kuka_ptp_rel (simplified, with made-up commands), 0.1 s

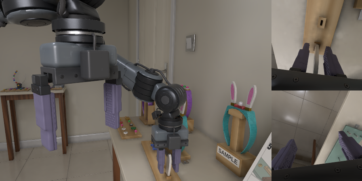R joints 27 -14 -25 68 -1 -99 30, 532 25 259, 0 0 -100, 0 100 0, 94. L joints 16 1 8 55 3 -71 -48, 491 310 47, 0 0 -100, 60 80 0, 34. Torso joints 636. Base. Camera 775 -109 366, -70 69 -18, 71 71 0

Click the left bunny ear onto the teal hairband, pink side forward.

L: GRIP(0.0)
